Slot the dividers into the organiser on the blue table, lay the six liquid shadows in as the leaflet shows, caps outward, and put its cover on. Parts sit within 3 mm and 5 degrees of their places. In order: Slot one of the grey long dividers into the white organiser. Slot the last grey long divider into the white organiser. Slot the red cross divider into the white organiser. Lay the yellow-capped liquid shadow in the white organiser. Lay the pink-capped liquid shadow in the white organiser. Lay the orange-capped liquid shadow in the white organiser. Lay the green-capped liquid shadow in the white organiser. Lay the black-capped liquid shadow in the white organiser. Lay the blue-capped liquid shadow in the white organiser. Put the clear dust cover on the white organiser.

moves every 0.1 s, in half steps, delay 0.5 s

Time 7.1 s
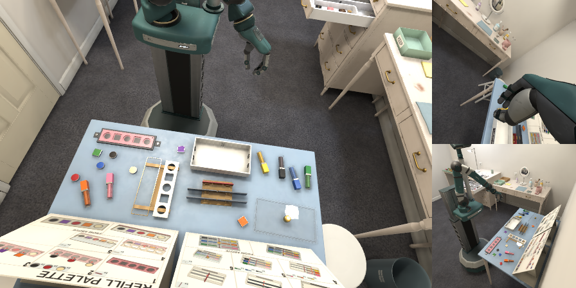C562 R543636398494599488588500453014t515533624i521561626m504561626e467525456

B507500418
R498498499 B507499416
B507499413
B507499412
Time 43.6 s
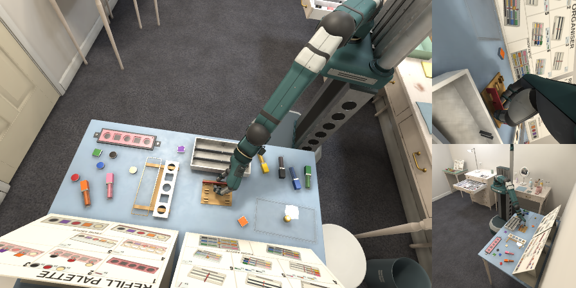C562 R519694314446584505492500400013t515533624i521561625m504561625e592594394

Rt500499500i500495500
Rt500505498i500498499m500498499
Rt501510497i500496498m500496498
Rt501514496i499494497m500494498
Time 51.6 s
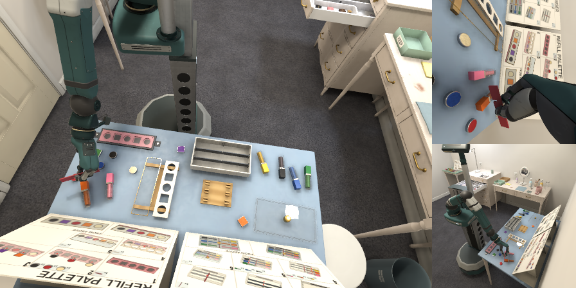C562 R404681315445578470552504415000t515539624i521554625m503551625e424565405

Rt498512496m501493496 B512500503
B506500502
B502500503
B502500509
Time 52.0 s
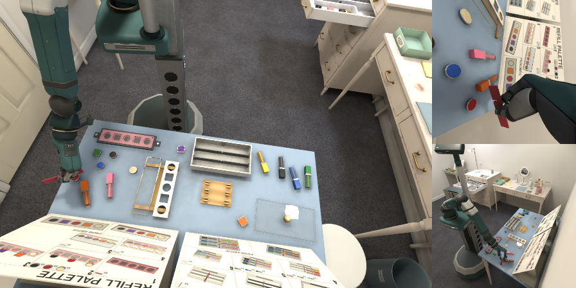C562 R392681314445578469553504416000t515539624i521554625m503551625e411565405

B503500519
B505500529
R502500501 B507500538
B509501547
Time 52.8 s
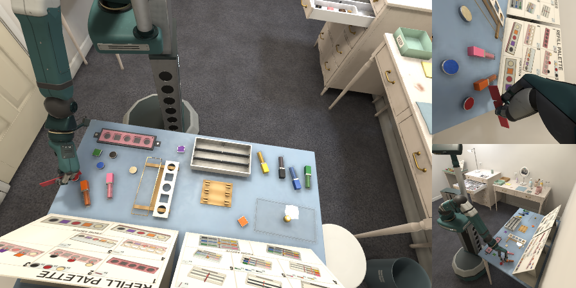C562 R392681312447578467557504418000t515539624i521553625m504551625e408565403

B515501578
R502500501 B516501582
B516502585
B516502587
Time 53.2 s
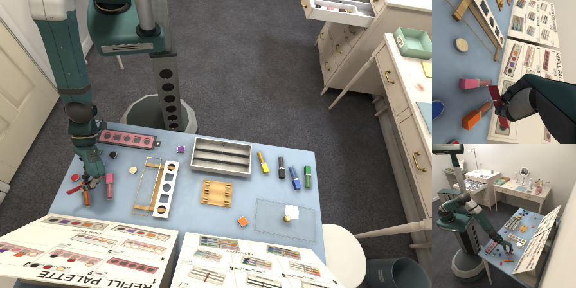C562 R412681308452578460568504427000t515539624i521553625m504551625e415565400

B516502586
B516502584
B516502582
B516501580
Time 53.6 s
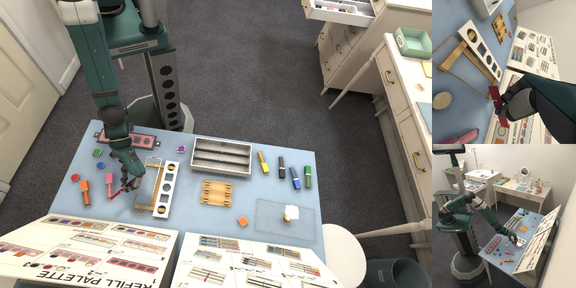C562 R447680307463578449584504445000t515539624i521553625m504551625e426565397

B514501575
B513501571
B512501565
B511501557
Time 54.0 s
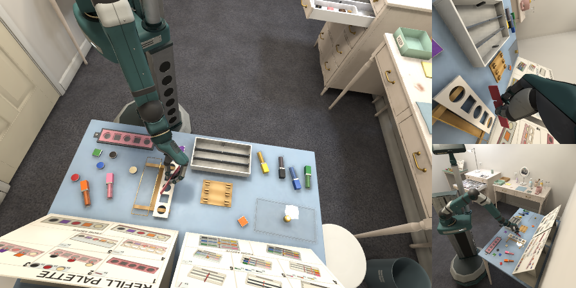C562 R478680313475578443593504465000t515539624i521553625m504551625e440565398

R498500499 B509501548
B507501540
B505501531
R500500500 B504501521
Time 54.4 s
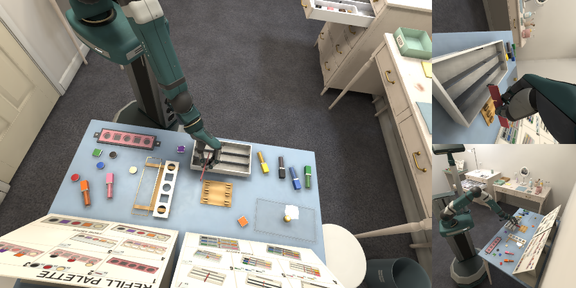C562 R510680329490578438599504488000t515539624i521553625m504551625e451565400

R498500499 B502501511
R496498498
R498498499
hold
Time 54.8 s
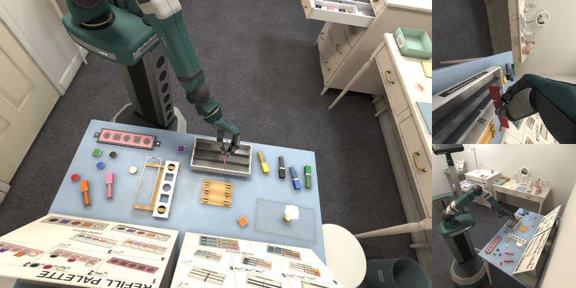C562 R526681341499578437600504503000t515539624i521553625m504551625e457565403

hold
R496500498 B500500500
R483502494500502500500
R468504488500504500500
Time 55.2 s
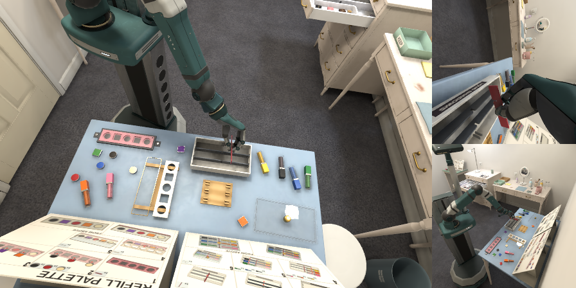C562 R530681344501578437600504507000t515539624i521553625m504551625e459565404

R463506488500506500500
R471504490
R485502495
R495500497
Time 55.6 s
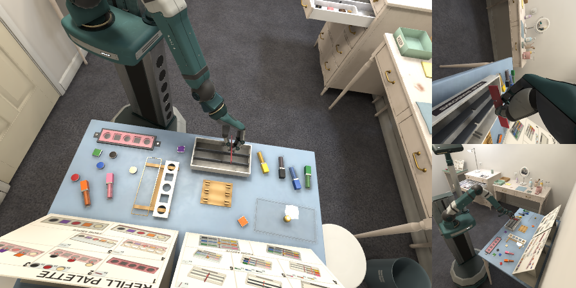C562 R530680344501578437600504506000t515539624i521553625m504551625e459565404

hold
R498500499
hold
hold
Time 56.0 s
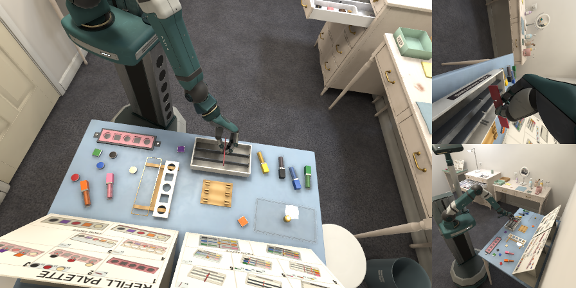C562 R524681342499578437600504503000t515539624i521553625m504551625e457564403

hold
R498510499504502502500
R496518498504502504500
R496518498
R498512499
R499510502
R499510502
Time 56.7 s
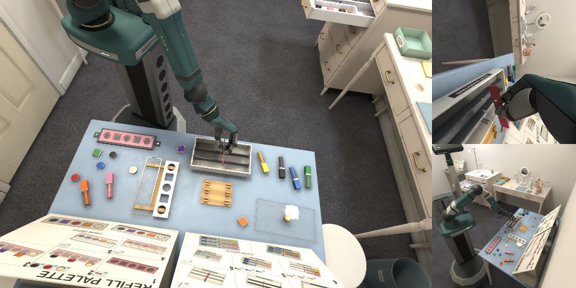C562 R523682342498578437600504503000t515539624i521553625m504551625e457564402

R500506504
R501502507
R501500507500500500500
R499500502502500501500
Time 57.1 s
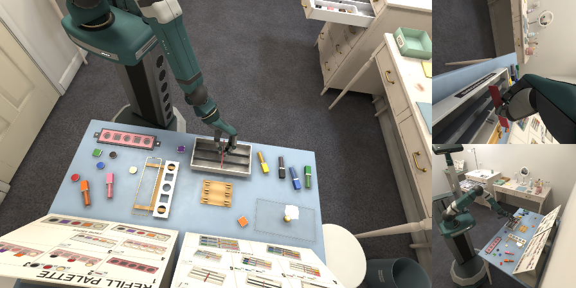C562 R523685342497579439600506503000t515539624i521553625m504551625e458566401

R498502499504504500500t500512496
R496502498510508498500
R495504497513512497500
R495504497512510499500
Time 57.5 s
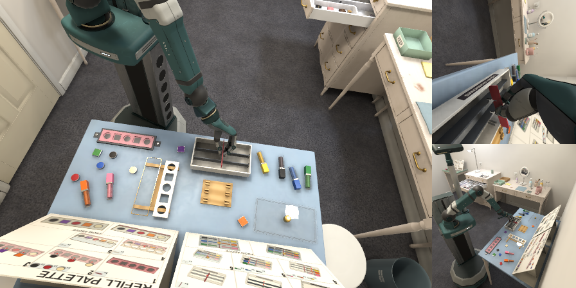C562 R523686342497579439600506503000t515539624i521553625m504551625e458567401

hold
R500502500500500500500
hold
hold
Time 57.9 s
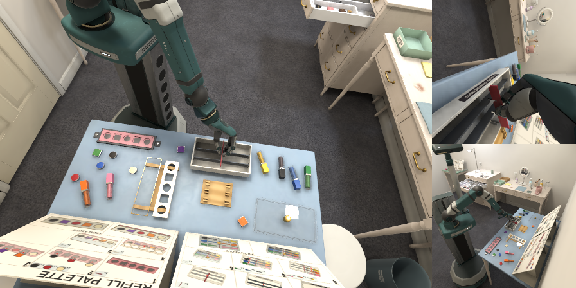C562 R522687343495581442600506500000t515539625i521553625m504551625e458567401

hold
hold
hold
R500498500499498502500
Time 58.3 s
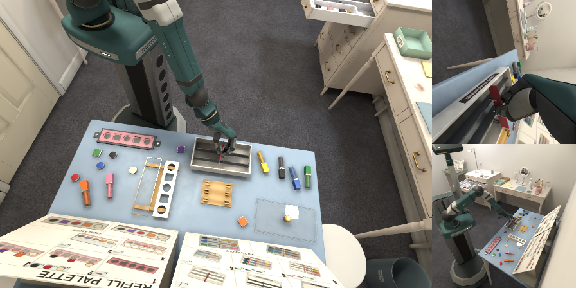C562 R522688342493584446600505496000t515539625i521553625m504551625e458567401

R502498501496496503500
R504500500496494504500
R504502500496492507500
R503504499497494505500
R502506501
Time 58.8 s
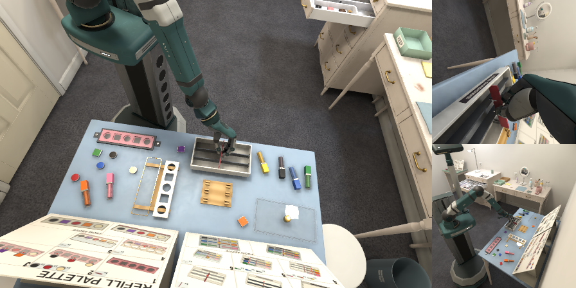C562 R522688342493584445600505496000t515539625i521553625m504551625e458567401

R500506500
R500506500
hold
hold
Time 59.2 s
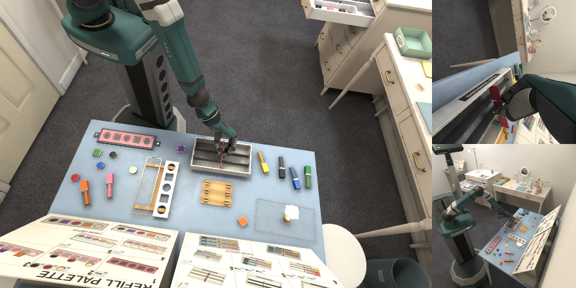C562 R522688342493582443600509500000t515539625i521553625m504551625e458568401

hold
hold
hold
R500504500
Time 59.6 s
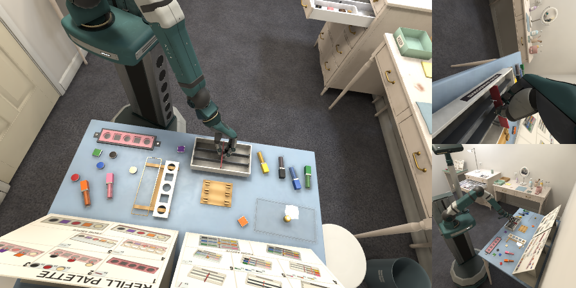C562 R523689342493582443600509501000t515539625i521553625m504551625e459569401

R500510500
R498512499
R498512499501500503500t499509497i500495498m501495497
Rt500503499i500498499m500498499
R500504500500500500500t500499500i500501500m500501500
Rt500497500i500503500m500503500
Rt499495500i500506500m500505500
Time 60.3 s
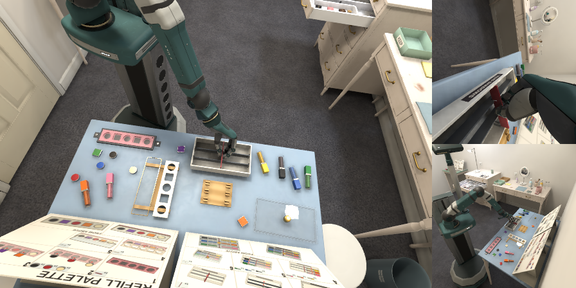C562 R523690342493582443600509501000t515539625i521553625m504551625e459570400

Rt500494499i500508500m500508500
Rt500497500i500509501
Ri501509501
Rt500501500
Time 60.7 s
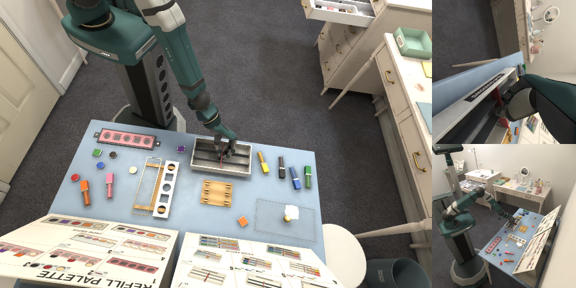C562 R523691342493582443599510502000t515538625i521554625m504551625e460571400

Ri501506501
Ri501505502
Ri501505502
hold
